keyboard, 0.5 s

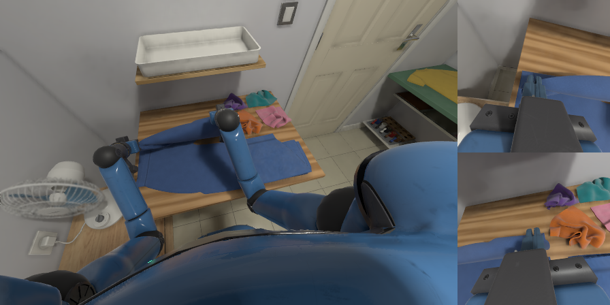R -48 492 539, -20 58 79, 97 0 25, 4. L -437 570 425, -19 65 74, 97 0 25, 4. Base. Camera 1450, 0 84 55, 100 0 0

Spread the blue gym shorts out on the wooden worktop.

R> z2 L> x2 B -69 0 0.1
